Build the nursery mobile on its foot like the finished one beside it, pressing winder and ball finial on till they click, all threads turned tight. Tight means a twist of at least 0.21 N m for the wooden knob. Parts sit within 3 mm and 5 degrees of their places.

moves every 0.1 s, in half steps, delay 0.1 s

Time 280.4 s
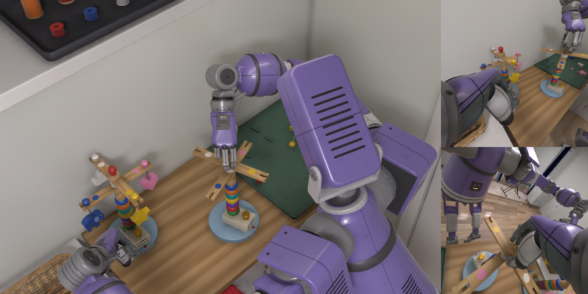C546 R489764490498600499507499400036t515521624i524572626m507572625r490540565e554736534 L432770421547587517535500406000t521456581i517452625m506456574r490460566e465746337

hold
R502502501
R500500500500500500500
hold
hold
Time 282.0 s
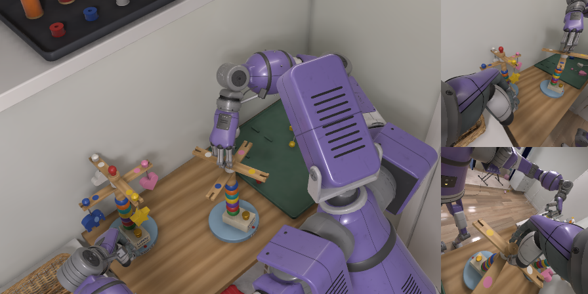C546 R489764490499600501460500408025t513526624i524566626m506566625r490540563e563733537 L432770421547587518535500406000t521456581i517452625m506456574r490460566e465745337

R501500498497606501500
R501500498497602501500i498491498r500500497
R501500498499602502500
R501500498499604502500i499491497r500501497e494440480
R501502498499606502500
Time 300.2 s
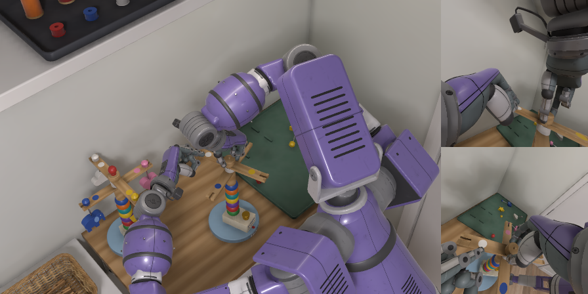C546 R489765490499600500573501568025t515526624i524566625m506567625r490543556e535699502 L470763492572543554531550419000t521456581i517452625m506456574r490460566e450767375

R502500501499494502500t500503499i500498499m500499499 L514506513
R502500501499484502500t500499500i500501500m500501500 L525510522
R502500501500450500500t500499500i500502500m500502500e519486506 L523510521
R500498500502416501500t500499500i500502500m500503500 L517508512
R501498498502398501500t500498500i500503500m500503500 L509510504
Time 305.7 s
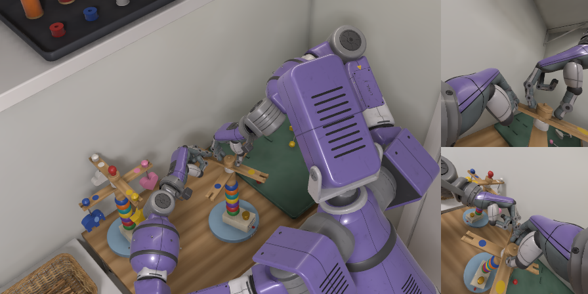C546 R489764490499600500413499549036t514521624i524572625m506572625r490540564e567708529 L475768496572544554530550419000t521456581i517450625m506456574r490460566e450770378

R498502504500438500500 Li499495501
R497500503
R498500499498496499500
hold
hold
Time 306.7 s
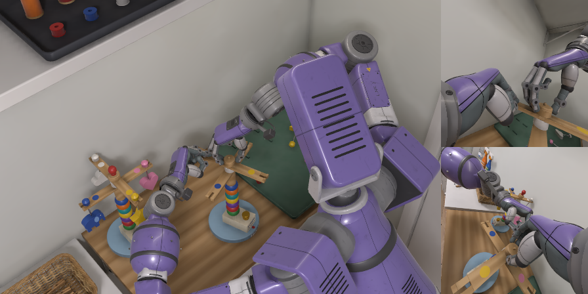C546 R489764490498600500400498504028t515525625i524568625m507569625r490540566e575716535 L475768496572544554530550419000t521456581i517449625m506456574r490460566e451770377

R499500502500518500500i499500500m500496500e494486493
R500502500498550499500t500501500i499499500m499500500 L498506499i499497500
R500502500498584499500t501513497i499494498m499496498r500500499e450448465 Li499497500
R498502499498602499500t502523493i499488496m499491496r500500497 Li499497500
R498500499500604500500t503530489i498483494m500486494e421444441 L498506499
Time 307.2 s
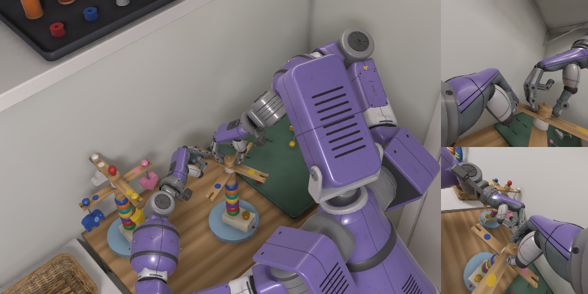C546 R489765490499600499408499539026t515525624i524567626m506567625r490540566e569710531 L475768496572543554530550419000t521456581i517449625m506456574r490460566e451771377

R499498502500604500500t506528490r500500497 L498506499
R499498502500606500500t508528490m500486495r500500497e423460433 Li499498500
R499498502500604500500t507521494i497488497m499489497 L498504499
R499498502500606500500t508520494i497489497m499490497r500500497 L498506499i499499500
R499500502498606499500t508523493i497488497m499489496e440496447
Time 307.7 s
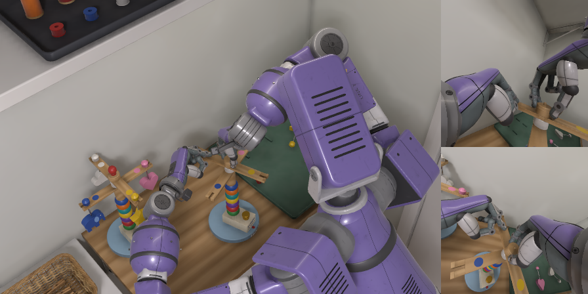C546 R489765490498600500478500597023t512527624i525565625m506566625r490540561e549699515 L475768495572543554530550419000t521456581i517448626m506456574r490460566e451771377

R500500500498602499500t509527491i497486496m500488495r500501497
R500500500500602500500t509530489i497484495m500486494e459492449 L498506499i500500499
R502502501500596500500r500501498
R503500499500564500500r500501499e482498477
R503500499t509529489i496486495
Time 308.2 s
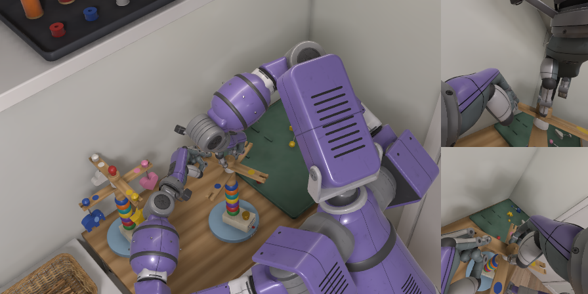C546 R489765490498600500559501581023t513527624i525563625m506566625r490541557e537698503 L474768495572543554530550419000t521456581i517448626m506456574r490460566e451771377

Rt511530489r499501499 L499504497i499500499
hold
Rt508523493i498488496m499489495
Rt503508499i499496499m500496499r501500500
Rt499500500i501500500m500501500
Rt499499500i500501500m500502500 Li500501499
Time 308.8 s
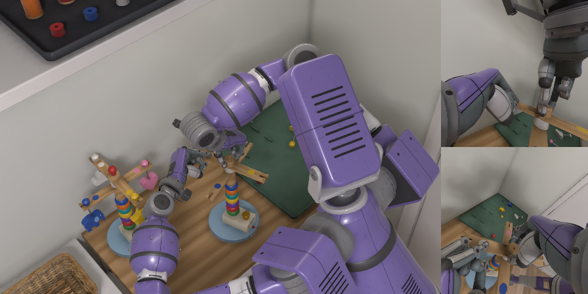C546 R489765490499600500573501569024t512526624i525564626m506566625r490543556e536698502 L474768495572543554530550419000t521456581i517449625m506456574r490460566e451771377

Rt500499500i500502500m500502500
Rt500498500i499502500m500502500
Rt501495500i499506500m500505500r500499502
Rt502495500i499507500r500499505
Rt503497500i500505500r500497506
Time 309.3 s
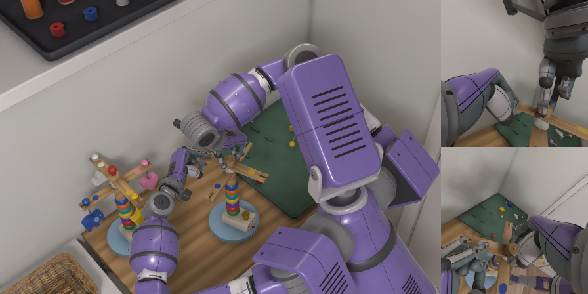C546 R489765490499600500573501569031t511523624i524569626m506570625r491542556e536698502 L474768495572543554531550419000t521456581i517449625m506456574r490460566e451770377

Rr500498506
R500496500r500499505
R500474500
R497448501i499500500
R489424506 Li499500499
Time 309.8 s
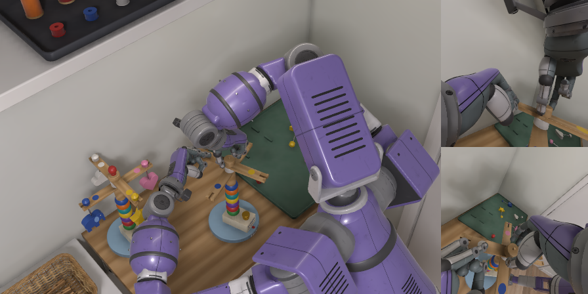C546 R490764490499600500572501569038t514520624i524573626m506573625r491540564e536697501 L474768495572543554531550419000t521456581i517450625m506456574r490460566e451771377

R482408512500494500500t501501500r500500501e513470475 L499504497
R489414524500484500500e525464478 L495492487497500501500
R502432534500472500500e536466492 L487480470495498502500i499499500
R514450541500466500500e546474514 L475480443490496502500
R522468543500464500500e550482529 L464490418487496505500i500499500
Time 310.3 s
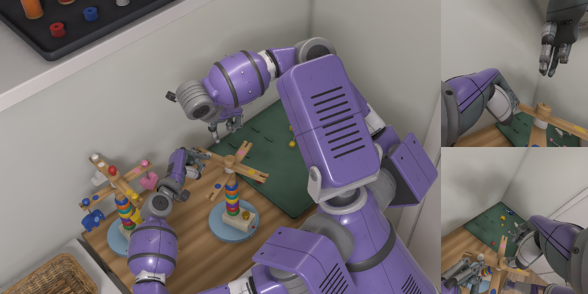C546 R487744494499600500567501574038t515520624i523574626m506573625r491540566e542690498 L473767493572544554530549419000t521456581i517453624m506456574r490460566e450768374

R529480544500462500500 L456496403484494506500
R531486543501460498500 L453500404480494506500i500499500e522452416
R532490541503462499500 L453502409477494507500i500499500e525448426
R534494542502462501500 L449504409475494511500i500499500
R535498540500462500500 L451506410474494510500i500499500
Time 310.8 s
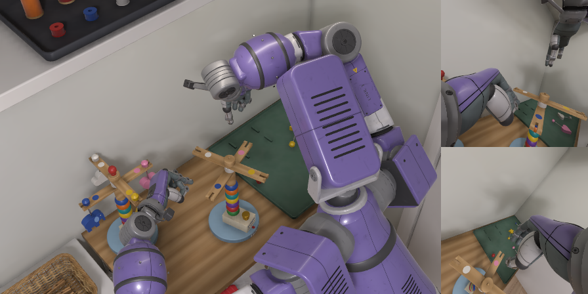C546 R495736506499600500534501594037t515520624i523574626m506573625r491540566e557687507 L461765469565557550533537413000t521457581i518455624m506456574r490460566e455756353

R534500542500462500500 L449508409473494512500i500499500
R535504540500464500500 L450508412473496512500
R535508540501462498500 L448508411473496512500i500499500
R535512540501462498500e563540550 L448508415473498512500
R535518540500462500500e564552553 L448506415473498512500i500499500
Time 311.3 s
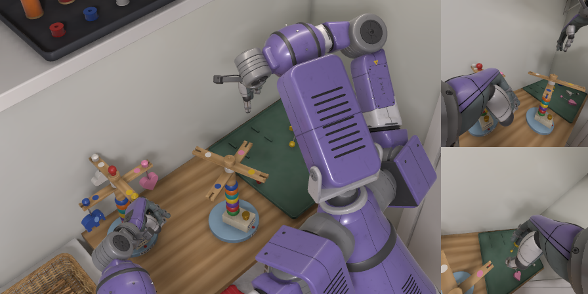C546 R504737516500600500500500600037t515520624i523574626m506573625r491540566e574692519 L447768445556574538535520409000t521457581i518456623m506456574r490460566e462748340

R533530539500464500500e564558548 L454506427475498511500
R534544537500462500500e562572547 L457506435476498509500
R531564534500464500500 L466504450481500507500i500499500
R524584529500470500500 L473502462487502505500
R515600515500480500500 L481502474491502505500
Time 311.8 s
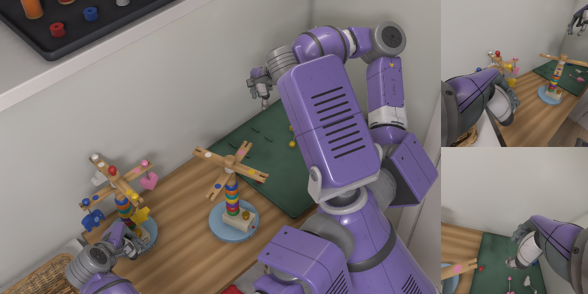C546 R512744525500600500469500595037t515520624i523574626m506573625r491540566e591708531 L436770426549584523536505407000t521457581i518456623m506456574r490460566e465746336

R505608502500488500500 L489502484494500504500
R498610495e493540515 L494502493
R495612491e482530512
R495612491
R495612491
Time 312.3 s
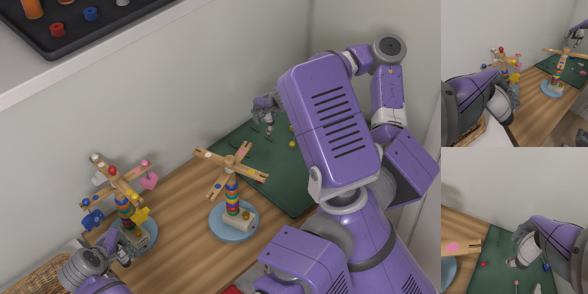C546 R515775527500600500456500590037t515521624i523574626m506573625r491540566e594721537 L432770421546587518535500406000t521457581i518456623m506456574r490460566e465745336

R495612491
R493604490e465536510
R494598493
R496584494
R498566495
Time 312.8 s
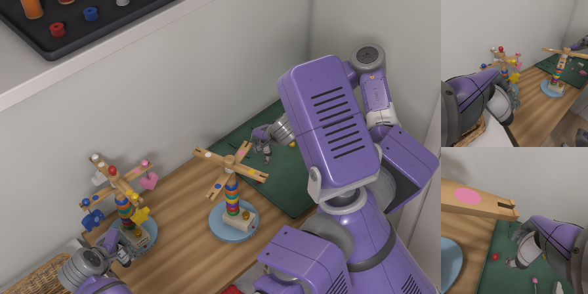C546 R513801525500600500456500590037t515521624i523573626m506573625r491540566e586732540 L432770421546587518535500406000t521457581i518456623m506456574r490460566e465746336

R497554497
R498536499 L500500500
R498522499
hold
R501504498
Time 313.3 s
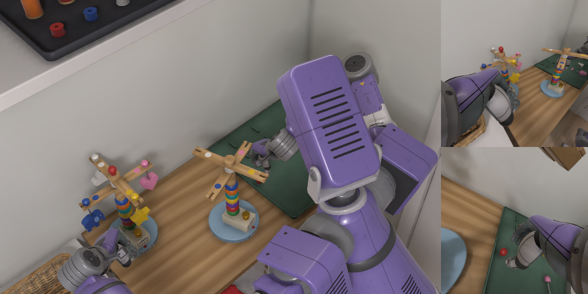C546 R513815524500600500456500590037t515521624i523573626m506573625r491540566e582739541 L432770421546587518535500406000t521457581i518456623m506456574r490460566e465746336

hold
R500500500
hold
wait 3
L517496521500502504500
L536492542500504509500
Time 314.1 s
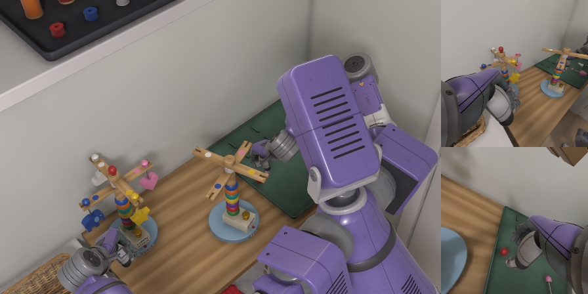C546 R512816524500600500456500590037t515521624i523573626m506573625r491540566e582739541 L432770421546587518535500406000t521457581i518456623m506456574r490460566e465746336

L554486566502508514500
L563482579503508519500e483494519
L571482587504508521500e478496530
L572480585504508521500
L573484586504508520500
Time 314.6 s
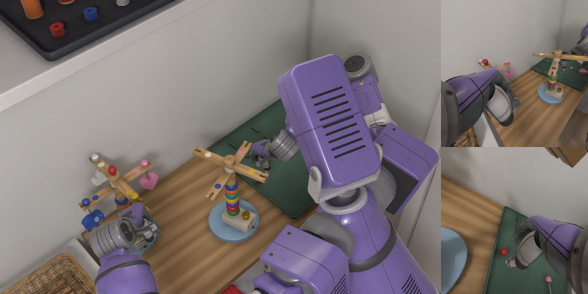C546 R512816524500600500456500590037t515521624i523573626m506573625r491540566e581738541 L446766438535592517529506405000t521457581i518456623m506456574r490460566e462745341

L571482587504508520500
L571482587504506520500
L570482584506506520500e461492581
L572482585506506520500e463484587
L572482585507506519500
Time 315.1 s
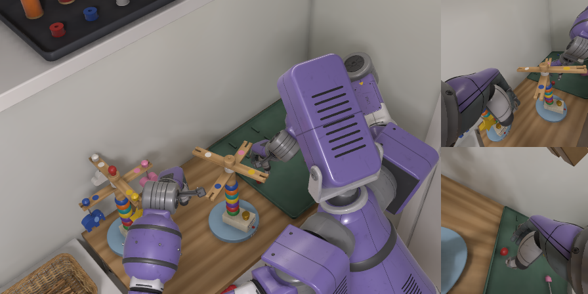C546 R512816524500600500456500590037t515521624i523573626m506573625r491540566e581738541 L464762460519597518521514403000t521457581i518456623m506456574r490460566e452746358

L572482585507506519500
L570484584507506519500
L564484577505506518500
L556488567506504516500
L540498553506502511500
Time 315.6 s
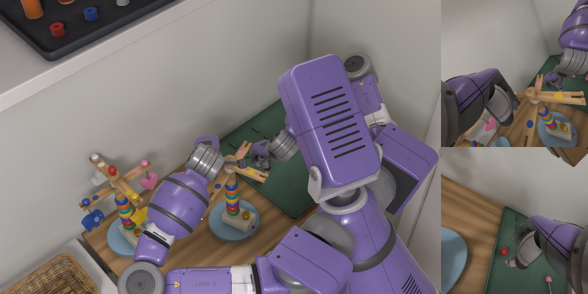C546 R512816524500600500456500590037t515521624i523573626m506573625r491540566e581738541 L480758480505597523513522403000t521457581i518456623m506456574r490460566e446741387

L527508543504502506500
L514512528e504498530
L506512516501500503500
L499508506
hold
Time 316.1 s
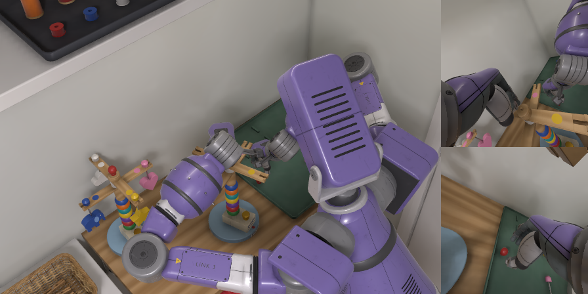C546 R512816524500600500456500590037t515521624i523573626m506573625r491540566e581738541 L488759492497597525510525404000t521457581i518456623m506456574r490460566e447740399

hold
hold
L501506498
L501512498
L499514497501502498500
L499512497
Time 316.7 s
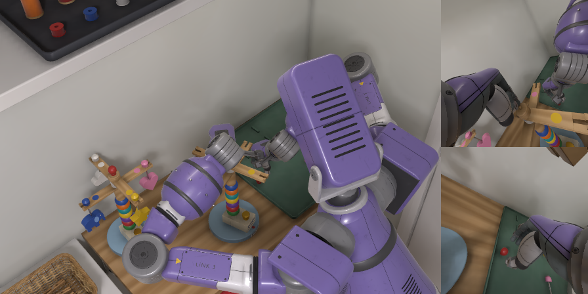C546 R512816524500600500456500590037t515521624i523573626m506573625r491540566e581738541 L488760492497597526510526404000t521457581i518456623m506456574r490460566e447741399

L500508500
L500506500
Li499499501
Li499498501
R500496500 Li499496501
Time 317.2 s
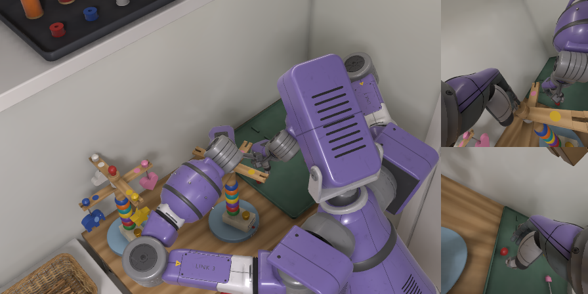C546 R513816524500600500456500590037t515521624i523573626m506573625r491540566e581738541 L488762492498596527509527404000t521457581i518455623m506456574r490460566e446742398

R502474501500492500500 Li499494502
R505446502500484500500 Li499495502
R508416501501478498500e554458496 Li499496501
R508396501501472498500e563454491
R505386498500468500500e567458486 Le500500500
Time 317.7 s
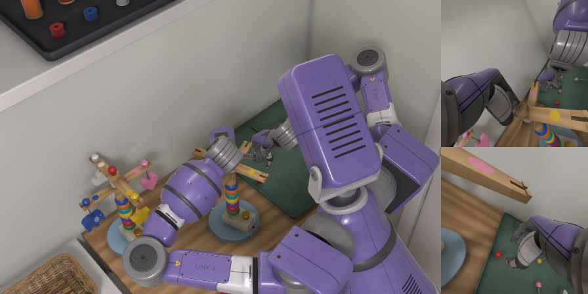C546 R514806524500600500448500585037t515521624i523573626m506573625r491540566e588734540 L488762492498596526509526404000t521456581i517453624m506456574r490460566e446743398

R502388495498466499500e558466484 Li499495502
R496390489499464497500e546466486
R485392485500462500500
R470408469500464500500 Li499497501
R457426454501466498500
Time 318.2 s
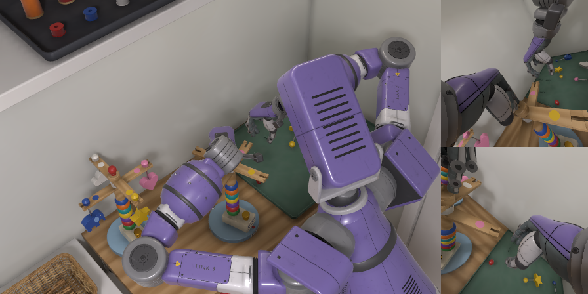C546 R512773521500600500422500562037t515521624i523573626m506573625r491540566e602724536 L488762492498596526509526404000t521456581i517451625m506456574r490460566e446743398

R448468446501478498500e438472501
R445506447500490500500e426486504
R460532462
R477538479
R499530488
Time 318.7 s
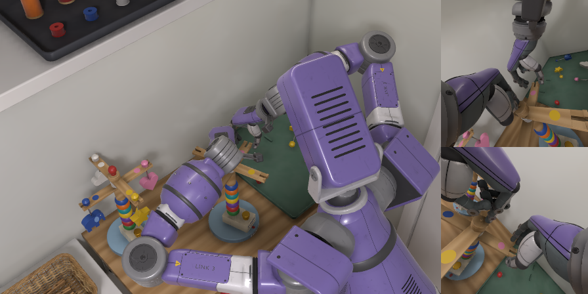C546 R501770510501600501414500551037t515521624i523573626m506573625r491540566e587718536 L488762492498596526509526404000t521456581i517451625m506456574r490460566e446742398

R508518493
R511508494 Li499498501
R511504494
R509502495
R505498498i500499499
